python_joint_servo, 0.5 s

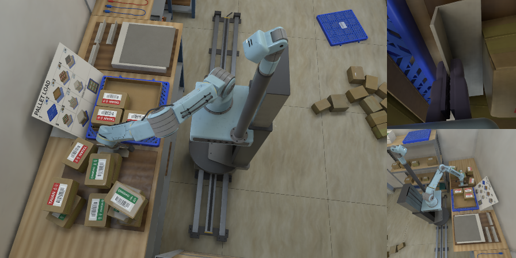R joints -59 61 -44 92 34 55 -17, 542 298 69, 4 -5 -100, 2 100 -5, 2. Torso joints 591. Base. Camera 120 716 1391, 3 -39 -92, -99 -10 0
arm.servo_j([-1.038, 1.073, -0.766, 1.599, 0.601, 0.965, -0.296])
arm.gripper.move(0.002)
torso.move(0.591)
base.move(0.000, 0.000, 0.000)

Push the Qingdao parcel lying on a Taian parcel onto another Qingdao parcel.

arm.servo_j([-1.043, 1.055, -0.774, 1.597, 0.585, 0.984, -0.297])
arm.gripper.move(0.000)
